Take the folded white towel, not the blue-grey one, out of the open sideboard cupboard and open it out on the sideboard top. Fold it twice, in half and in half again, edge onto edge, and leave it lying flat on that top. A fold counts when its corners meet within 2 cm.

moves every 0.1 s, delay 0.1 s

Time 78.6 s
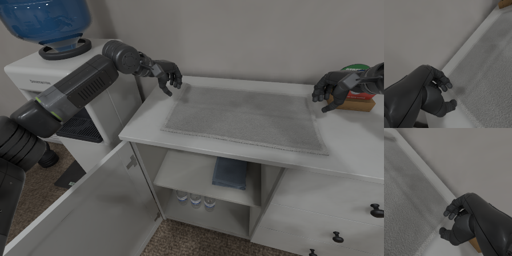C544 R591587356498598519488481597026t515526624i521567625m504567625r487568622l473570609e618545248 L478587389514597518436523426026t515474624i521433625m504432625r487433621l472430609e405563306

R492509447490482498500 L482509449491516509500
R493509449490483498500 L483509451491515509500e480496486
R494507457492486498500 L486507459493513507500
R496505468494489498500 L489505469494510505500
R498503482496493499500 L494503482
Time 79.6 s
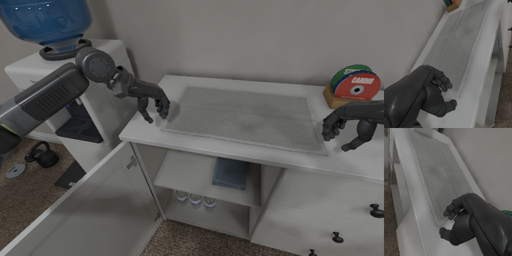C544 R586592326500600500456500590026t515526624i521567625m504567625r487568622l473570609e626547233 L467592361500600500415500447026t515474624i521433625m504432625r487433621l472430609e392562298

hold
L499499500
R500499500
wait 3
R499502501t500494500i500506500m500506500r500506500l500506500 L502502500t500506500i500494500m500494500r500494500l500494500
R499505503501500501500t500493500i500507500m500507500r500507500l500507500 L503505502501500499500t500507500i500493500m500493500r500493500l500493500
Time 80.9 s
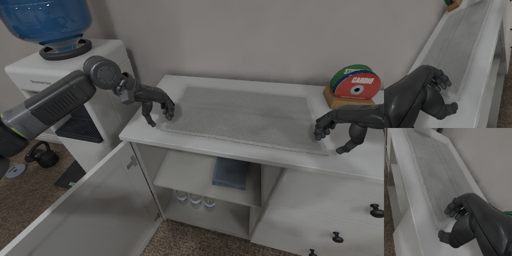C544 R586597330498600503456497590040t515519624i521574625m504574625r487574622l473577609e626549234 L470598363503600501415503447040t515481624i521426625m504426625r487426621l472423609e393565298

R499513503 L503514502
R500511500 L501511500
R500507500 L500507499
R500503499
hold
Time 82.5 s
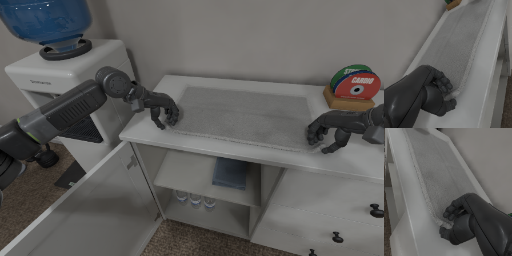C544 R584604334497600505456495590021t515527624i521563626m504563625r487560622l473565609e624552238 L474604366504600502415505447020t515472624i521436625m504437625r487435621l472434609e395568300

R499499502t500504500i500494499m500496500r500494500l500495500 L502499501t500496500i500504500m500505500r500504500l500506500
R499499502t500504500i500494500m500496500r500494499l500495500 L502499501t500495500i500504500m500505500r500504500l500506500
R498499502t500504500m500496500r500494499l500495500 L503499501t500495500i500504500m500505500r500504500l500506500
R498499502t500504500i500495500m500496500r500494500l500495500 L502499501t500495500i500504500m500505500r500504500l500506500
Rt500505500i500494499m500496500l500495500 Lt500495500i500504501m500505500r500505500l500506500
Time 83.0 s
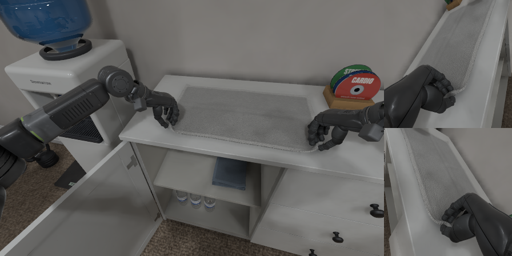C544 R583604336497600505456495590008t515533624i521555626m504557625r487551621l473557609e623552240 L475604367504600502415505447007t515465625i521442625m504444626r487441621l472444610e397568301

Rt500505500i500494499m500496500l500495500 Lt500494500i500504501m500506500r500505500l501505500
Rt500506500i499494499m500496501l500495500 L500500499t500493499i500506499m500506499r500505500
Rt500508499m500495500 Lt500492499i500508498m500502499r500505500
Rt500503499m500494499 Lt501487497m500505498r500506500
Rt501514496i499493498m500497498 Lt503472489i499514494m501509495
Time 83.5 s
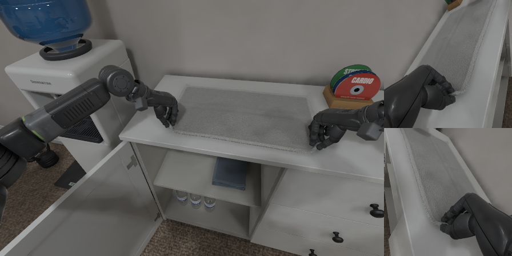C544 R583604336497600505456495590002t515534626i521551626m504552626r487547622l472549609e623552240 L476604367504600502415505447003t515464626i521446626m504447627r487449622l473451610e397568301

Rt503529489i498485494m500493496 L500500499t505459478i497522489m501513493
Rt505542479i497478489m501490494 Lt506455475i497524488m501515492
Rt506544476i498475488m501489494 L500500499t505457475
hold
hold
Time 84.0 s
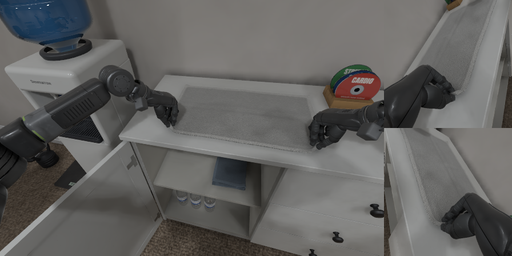C544 R583604336498600505456495590000t515536625i521551626m506551626r487547622l473549609e623552240 L476604367504600502415505447000t516461625i521446626m506448626r487453621l473451610e397568301

hold
R501495497 L499496497
R502490493t505544476i496475487m499488493 L499491494
R505483487 L499484489
R507480481e507490483 L500479483501499500500e492489496
R510483473500502500500 L503482475501498500500
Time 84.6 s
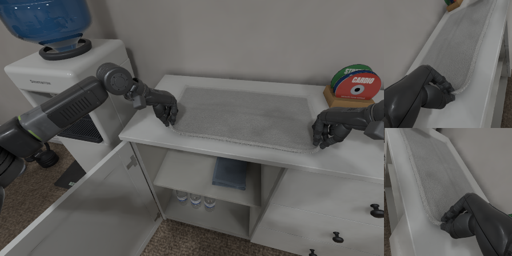C544 R583602334498600505456495590000t516537625i522551626m505551625r487547622l473549609e624551237 L475602365504600502415505447000t516461625i521446626m506447626r487453621l473451610e396567300

R511488467m500488494 L508488468500498500500
R512493463499503500500 L511494463499497500500
R513495462500503500500 L512496462500497500500
R513496461500503500500 L512497461500497500500
R512497461500503500500 L512497461500497500500
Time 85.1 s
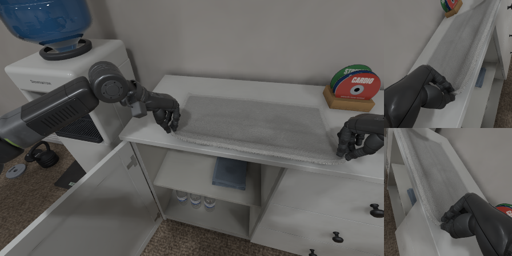C544 R589595320498600505459495591000t516538625i522552626m503549625r487547622l473549609e630549221 L479595351504600503417505444000t516461625i521446626m506447626r487453621l473451610e390564296

R510497462499503500500 L510497462500497500500
R508497464499503500500 L507497464500497500500
R504498466499503500500 L503498467499497500500
R500499470500503500500 L499498470499497500500e493495494
R498499478500502500500 L497499477
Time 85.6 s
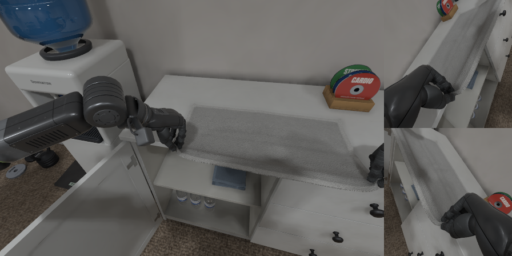C544 R594594299498600505465495593000t516538625i522552626m503549625r487547622l473549609e632552202 L483594331504600504421506439000t516461625i521446626m506447626r487453621l473451610e387564294

R498498486500501500500 L498499486500498500500
R499499493499501500500 L499500494
hold
L499499499
hold
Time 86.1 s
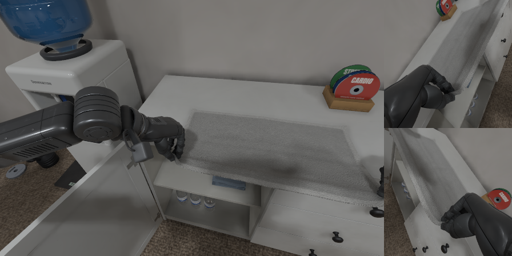C544 R593594293498600505467495594000t516538625i522552626m503549625r487547622l473549609e632553196 L483594324504600503423505437000t516461625i521446626m506447626r487453621l473451610e386562293

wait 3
L499499500
hold
hold
R501494504500501500500 L500494504500499500500
R502488509500503500500 L501488510500497500500
R505478519500507500500 L504479519500494501500
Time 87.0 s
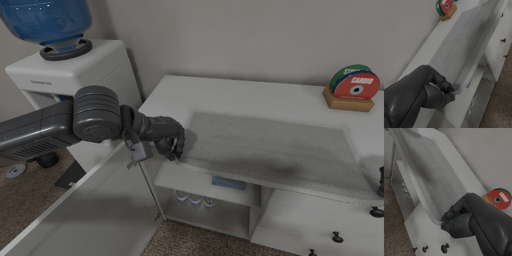C544 R593594293498600504467495594000t516538625i522552626m503549625r487547622l473549609e632553197 L483594325504600503423505437000t516461625i521446626m506447626r487453621l473451610e386562293

R507472528499510500500e500486529 L506473527499490501500
R509472535499512499500 L509472535499488501500
R510476540499513499500 L510476540499487501500
R511485544499514499500 L510485544499485501500
R511494546499515500500 L510495545499484501500e529493518
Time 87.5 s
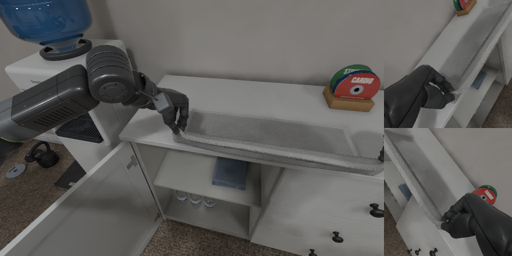C544 R597582308499600503484497599000t515538625i522551626m503549625r487547622l473549609e631547211 L487582340502600502434503425000t515461625i521446626m506447627r487453621l473451610e396558302

R511506543499515500500 L510506544500485501500
R511514541499514499500 L510514542500486501500
R510522538499513499500e488499536 L509522538500487501500
R509526535499511499500 L508527535500489501500
R508527529500509499500 L506528530500491500500
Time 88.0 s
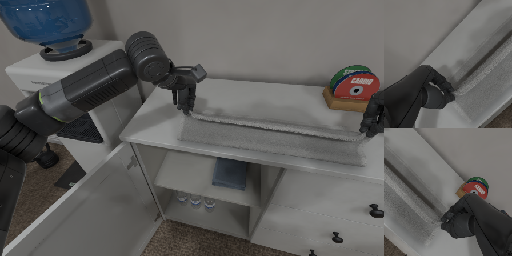C543 R603585329499600501507499600000t515538625i522551626m503549625r487547622l473549609e626544231 L492585360501600500454500411000t515461625i521446626m506447627r487453621l473451610e411558310

R506526525500506499500 L505526526500494500500
R505522520 L504523520501497500500
R504519516501501500500 L503520516
R503514510501501500500 L501514511501499500500
R502508506 L501509507
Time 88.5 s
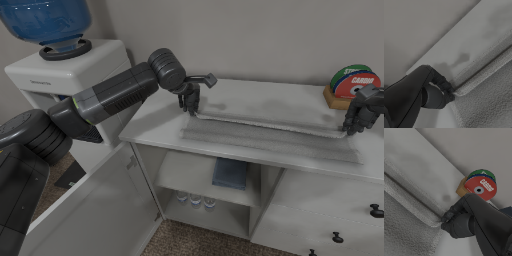C544 R607599343500600500518500598000t515538625i522551626m503550625r487547622l473549609e622548242 L496599374500600500464500407000t515461625i521446626m506447627r487453621l473451610e419563312

R501502503
R500500500 L499501500
hold
hold
hold
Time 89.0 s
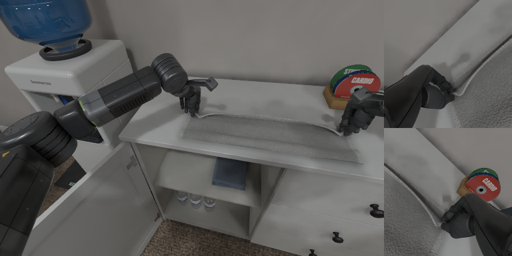C544 R607601345500600500518500598000t515538625i522551626m503550625r487547622l473549609e621549243 L496601376500600500465500406000t515461625i521446626m506447627r487453621l473451610e420565312

hold
hold
R500499500t505538480i497478489m502492495r500502500l499502500 L499499500t505463480i498522490m498512493r500497501l499498500
Rt502517492i499495497m501505499r500508500l498510501 Lt502484492i499505497m498499497r500492501l497490501e502496501
R500499501t500491499i499515500m501515500r499523500l498522501 L500499501t501510498i500485500m499485499r498474502l498477501
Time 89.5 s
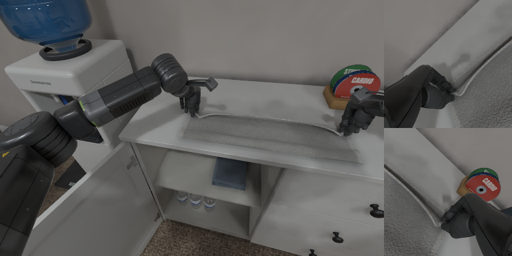C544 R608601345500600500518500598000t515538625i522552626m504550625r487548622l472550609e621549243 L496601376500600500465500406000t514461625i521446626m504447627r487452622l472450610e420565312

R500498502t500481500i499521500m500519501r499525500l500523500 L500498502t501520500i500482500m501481499r499476500l500479500
R500498502t501477501i499521499m500516500r500518500 L500499502t501524500i500480498m500481499r501484499
R499498502t500486501m500512500r501508500l501508499 L501498502t500515501i500490499m500490500r502493498l502493499
R500499502t500496500i500504500l501504499 L500498502t500505500i500497499m500497500l501495499
R500499502m500503500 L501498501t500499500
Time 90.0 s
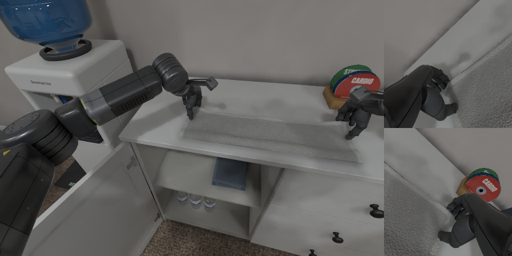C544 R608601346500600500519500598041t515518625i521575625m504573625r487574622l472575609e620549244 L497602378500600500465500406043t515482624i521424625m504424625r487426622l472426610e421564312

R500498502i500499500 L501499502i500501500
R499498503 L501499503
R500498505 L500499505
R501499507 L501499507
R502499509 L502499509
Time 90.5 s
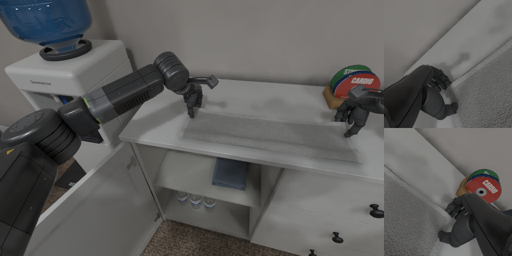C544 R608601349500600500518500598041t515519625i521575625m504575625r488574622l472577609e619549246 L497602380500600500465500406040t516481624i521426625m504425625r488425621l472423609e423564313

R503499511 L503499510
R502496511 L502497511
R502493510 L502493510
R502487508500499500500e492494511 L501486508
R502482505500497499500 L499481505500501500500
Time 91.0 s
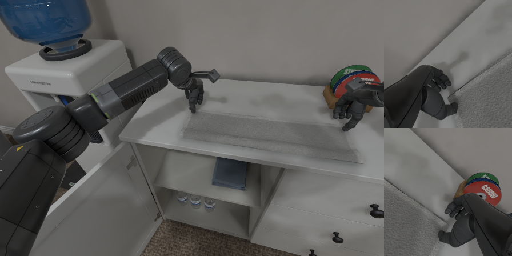C544 R610600354500600500518500598041t515519625i521575625m504575625r488574622l472577609e616550251 L499600385500600500465500406040t516481624i521426625m504425625r488425621l472423609e427563314

R501481499501491499500 L493480498501503500500
R501484493502486498500 L488482490501504500500
R502486489502482498500 L483484486501505499500
R500487488501481498500 L483484484501505499500
R501488487501480499500 L482485484501505499500e476495493
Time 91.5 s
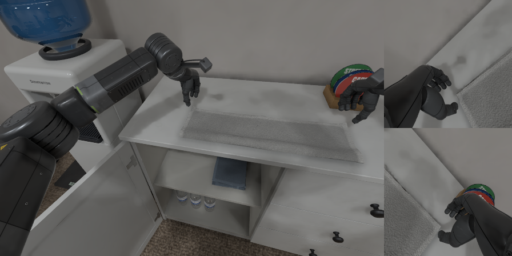C544 R611592353502600502501498600041t515519625i521575625m504575625r488574622l472577609e617547249 L495592383500600501460501408040t516481624i521426625m504425625r488425621l472423609e423560313

R501489487501481499500 L483486484501505500500
R502490487502481498500 L482486484501505500500
R501492488502480498500 L482488483501506499500
R500496489502480499500 L481491482501506499500
R500500490502480500500 L481494481500506499500
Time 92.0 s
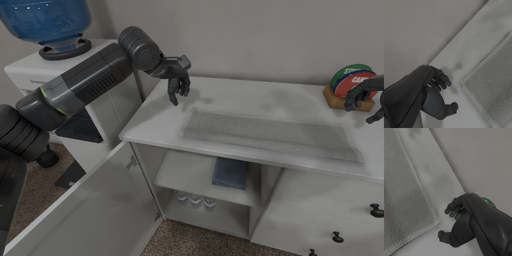C544 R612587347503600506463496593041t515519625i521575625m504575625r488574622l472577609e620549245 L485585375502600504451504413040t516481624i521426625m504425625r488425621l472423609e410558309

R500502490502480500500e499505502 L481495481500506500500
R501502491502481499500 L481495481501506499500
R501501491502481499500 L481494481501506499500
R500502490502480500500 L481496481500506499500
R500502491502480500500 L481495481500506500500
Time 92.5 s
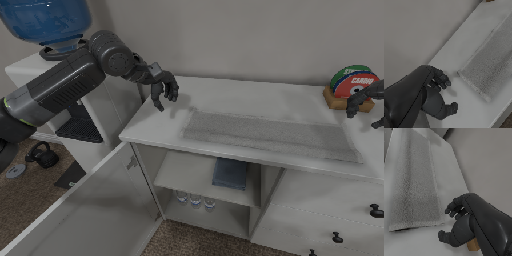C544 R612589343501599510434493575041t515519625i521575625m504575625r488574622l472577609e620553246 L475583366503600505442506419040t516481624i521426625m504425625r488425621l472423609e398559303

R501503490502480499500 L481495481501506500500
R501501490502480499500 L481495481501506499500
R501501490502480500500 L481495481500506499500
R500502491502481500500 L481495481500506499500
R500502491502481500500 L482495482501506499500
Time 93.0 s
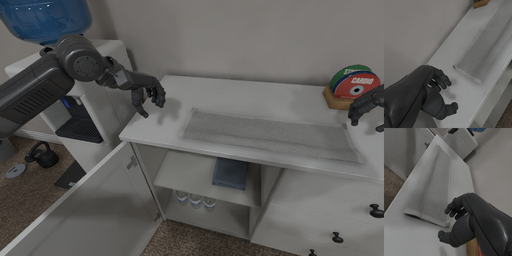C544 R613591338498599514412491546041t515519625i521575625m504575625r488574622l472577609e618555250 L466581357505600505434507426040t516481624i521426625m504425625r488425621l472423609e387559294

R500501492502484499500 L485496484501505500500
R501500494502488499500 L489497488500504500500
R501500496 L495497493
R500500498500498500500 L498498498
hold
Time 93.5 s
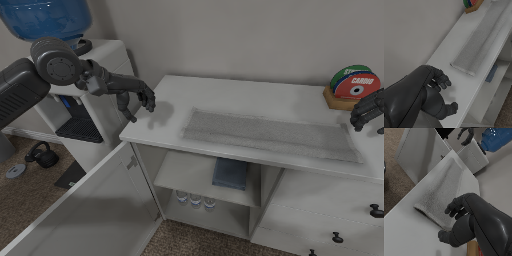C544 R613591336495599516404491527041t515519625i521575625m504575625r488574622l472577609e615555254 L460580351506600506429509430040t516481624i521426625m504425625r488425621l472423609e381559287

hold
R500498499
hold
hold
R496504500
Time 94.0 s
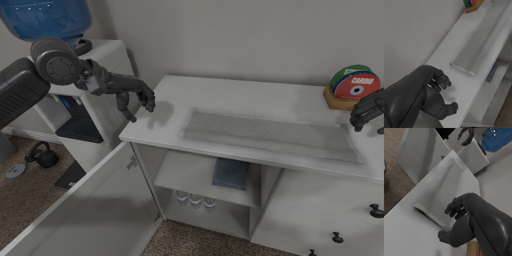C544 R613591336495599516404491526041t515519625i521575625m504575625r488574622l472577609e615555254 L460580351506600506429508430040t516481624i521426625m504425625r488425621l472423609e381559287

R491509501500500501500
R486516502500500502500e501508498
R483520503e501510498 Le500497500
R486521503501500501500e500511499
R491517501501500501500
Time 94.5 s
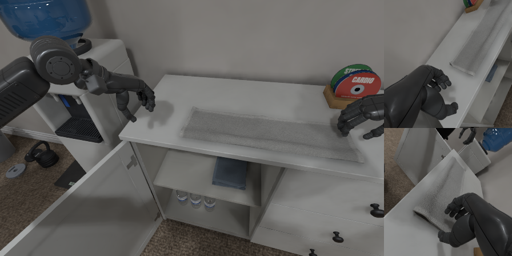C544 R607599337493599516404489526041t515519625i521575625m504575625r488574622l472577609e615558253 L460579351506600506429508430040t516481624i521426625m504425625r488425621l472423609e381558287

R497513499 L500499498
R499508499
R500503499
hold
Ri500499500
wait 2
R499500500t500505500i500495500m500495500r500494500l500494500
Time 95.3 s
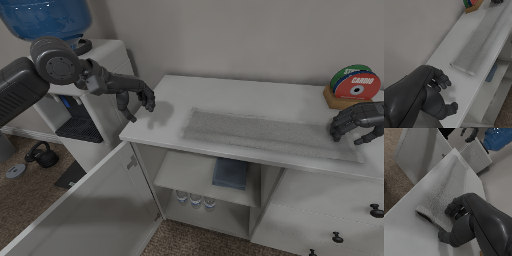C544 R606603338493598516404489526041t515519624i521574625m504575625r488574622l472577609e615561253 L460579351506600506429508430040t516481624i521426625m504425625r488425621l472423609e380558287

R497499500
R496499500t500505500i500495500m500495500r500494500l500494500
R497498499t500505500i500495500m500495500r500494500l500495500
R497498499t500505500i500495500m500495500r500494500l500495500
R497498500t500505500i500495500m500495500r500494500l500495500
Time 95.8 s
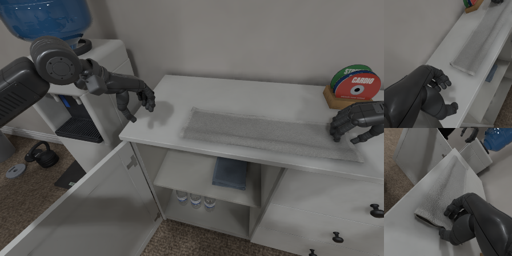C544 R604603338493598516404489526028t515525625i521568626m504568625r488566622l472569609e615561253 L460579351506600506429508430040t516481624i521426625m504425625r488425621l472423609e380558287

R497499500t500505500i500494500m500495500r500494499l500495500
R497499500t500505500i500494500m500495500r500494499l500495500
R497499500t500505500i500494500m500495500r500494500l500496500
R496499500t500506500i500493500m500494500l500496500
R496499499t500506500i500493500m500494500r500495500l500496500
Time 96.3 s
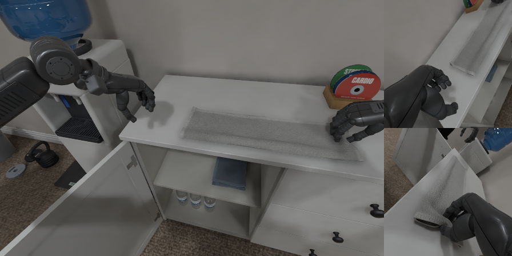C544 R603603339493598516404489526013t515532625i521561626m504560626r488557622l472561609e615561253 L460579351506600506429508430040t516481624i521426625m504425625r488425621l472423609e380558287

R497499499t500506500i500493500m500494500r500494500l500496500
R498499499t500506499i500492499m500494499l500496500
R497499500t500507499i500491498m500494499r500495500l500496500
Rt500505499i500491498m500493499r500496500l500496500
Rt500504499i500496499m500493499l500496500
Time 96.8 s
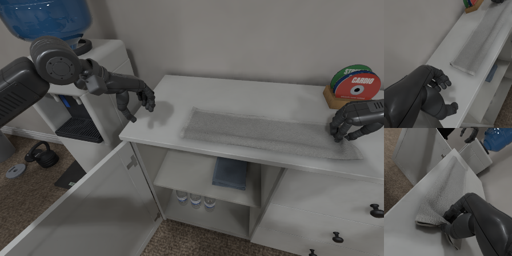C544 R601603339493598516404489526003t515535626i521553627m504554626r487549622l472555609e615562253 L460579351506600506429508430040t516481624i521426625m504425625r488425621l472423609e380558287

Rt501512497i499493498m501496498l500494500
Rt503529489i498485494m501493495
Rt505542479i497477489m501489493
Rt506545475i497474487m501487492
Rm502487493
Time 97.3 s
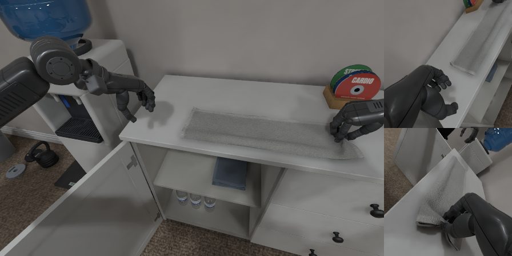C544 R601603339493598516404489526000t515537625i522552626m503552626r487547622l472549609e615562253 L460579351506600506429508430040t516481624i521426625m504425625r488425621l472423609e380558287

Rt506543476m503488494
hold
R499495499
R497489499
R495480500m501487493
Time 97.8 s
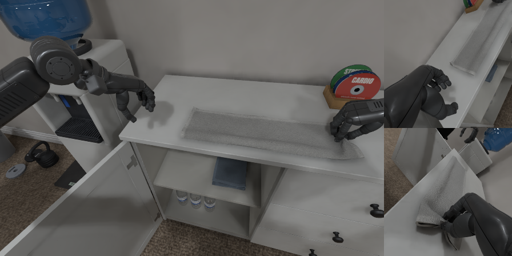C544 R601602339493598516404489526000t516538625i522553626m504552626r487547622l472549609e615561253 L460579351506600506429508430040t516481624i521426625m504425625r488425621l472423609e380558287

R492470501t505543476
R492469501
R493475501e497486504
R496485500
hold
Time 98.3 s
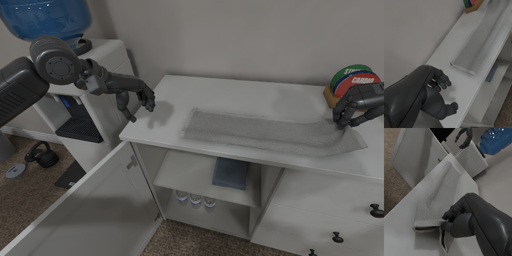C544 R598590340493598516404489526000t516538625i522553626m503552626r487547622l472548609e615556254 L460579351506600506429508430040t516481624i521426625m504425625r488425621l472423609e380558287

hold
hold
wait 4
R500500499
R502504498
R504509498
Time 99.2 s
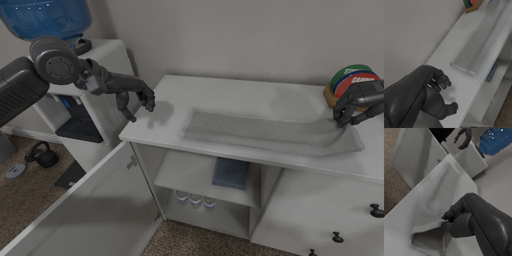C544 R597589340493598516404489526000t516538625i522553626m503552626r487547622l472549609e614555254 L460579351506600506429508430040t516481624i521426625m504425625r488425621l472423609e380558287

R506517497
R507522497
R507522497
R505518498
R503513498
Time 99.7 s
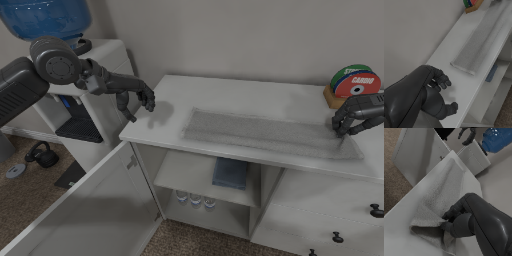C544 R601599339493598516404488526000t516538625i522553626m503552626r487547622l472548609e615559253 L460579351506600506429508430040t516481624i521426625m504425625r488425621l472423609e380558287

R502508498
hold
hold
R500499499
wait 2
R501499499t504538480i497477490m502490495r500503500l499503501
Rt501516493i499495497m501504499r499511501l497512502
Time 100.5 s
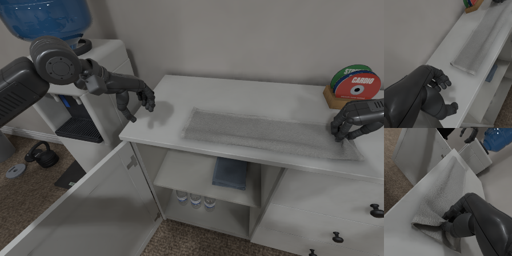C544 R601602339493598516404489526000t516538625i522553626m503552626r487547622l472548609e615561253 L460579351506600506429508430040t516481624i521426625m504425625r488425621l472423609e380558287

R502499498500500501500t500489499i499516500m500519501r499523502l498524501
R502498498t499478499i499523499m500523500r500522500l501524500
R503498498t500474500i499523498m500519499l502516499
R502498498t500484500i500513499r501509498l501509499
R502498498t500496500i500504500r500506499l501505499
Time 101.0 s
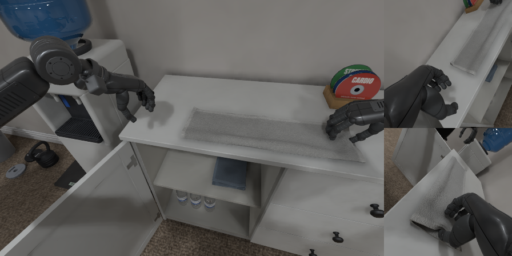C544 R602602339492598516404488526043t515517624i521576625m504576625r487572622l472576610e615561253 L460579351506600506429508430040t516481624i521426625m504425625r488425621l472423609e380558287

R502499498501500501500
R503498499i500499500m500499500r500502500
R503499498
R502498498
R502499498
